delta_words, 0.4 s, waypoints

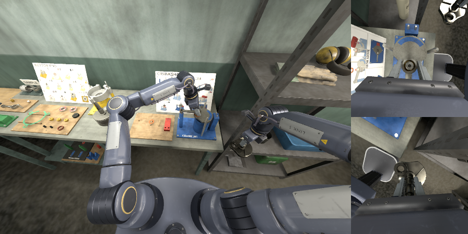R 357 554 278, 0 100 0, 88 -1 48, 23. L 135 515 462, 40 91 -3, -9 0 -100, 41. Base. Head 4 51. Camera 996, 0 78 63, 100 0 0

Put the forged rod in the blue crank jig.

R up 3 tipaway 0 close 23 L down 11 tipaway 0 close 12 B500500500
